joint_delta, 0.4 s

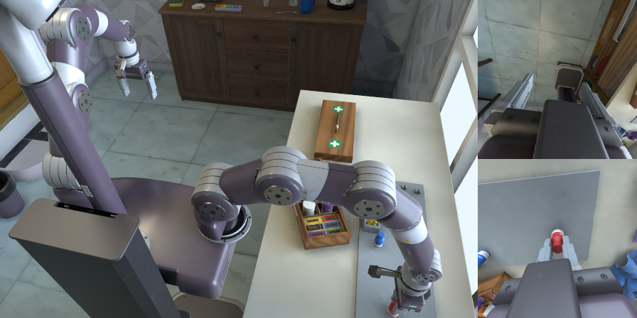R joints 89 59 20 73 0 28 -4, 70 -645 63, 0 1 -100, -100 -9 0, 22. L joints 7 34 -6 97 0 55 -7, 492 244 338, 0 0 -100, 0 -100 0, 94. Torso joints 810. Base. Camera -395 -399 1045, 66 23 -72, 26 -96 -7

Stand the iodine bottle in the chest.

R499475501517499507502478 B500500500
